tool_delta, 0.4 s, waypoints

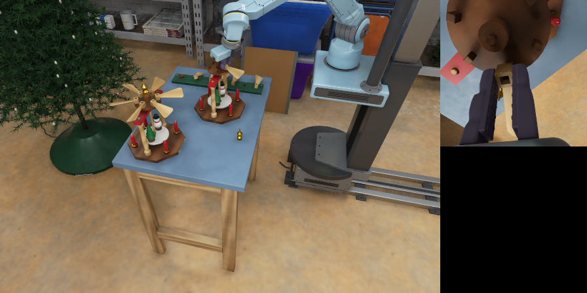R 16 590 1038, -15 97 18, 74 -1 67, 14. Base. Camera 1580, -1 71 71, 100 2 0

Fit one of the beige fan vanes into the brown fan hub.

R497500510500500499486 B500500500
